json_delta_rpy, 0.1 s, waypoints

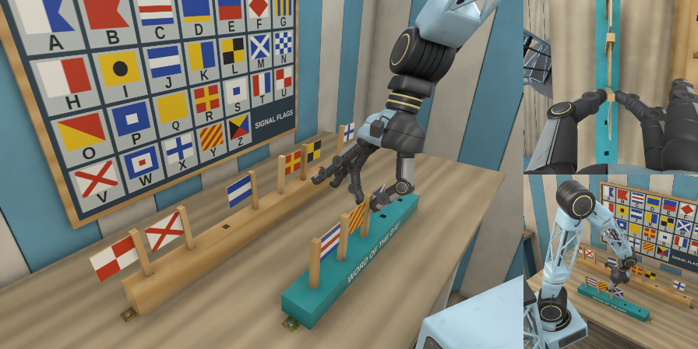R 450 82 130, -8 35 -94, 92 39 7, 10, tips 0 -19 175, 30 108 170, 0 14 178, -30 95 176. Base. Camera 8 474 476, 83 -31 -46, -37 -93 -4

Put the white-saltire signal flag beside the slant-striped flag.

{"arm": {"position": {"x": -0.1, "y": -0.1, "z": -1.1}, "rotation": {"roll": 0.0, "pitch": -0.1, "yaw": 0.0}, "grip": 0.09, "thumb": {"thumb_x": 0.0, "thumb_y": -3.3, "thumb_z": 0.0}, "index": {"index_x": 0.0, "index_y": 0.2, "index_z": -0.4}, "middle": {"middle_x": 0.0, "middle_y": 2.1, "middle_z": 0.0}, "ring": {"ring_x": 0.0, "ring_y": 0.9, "ring_z": -0.1}}, "base": {"forward": -0.8, "left": 0.0, "turn_left": 0.0}}
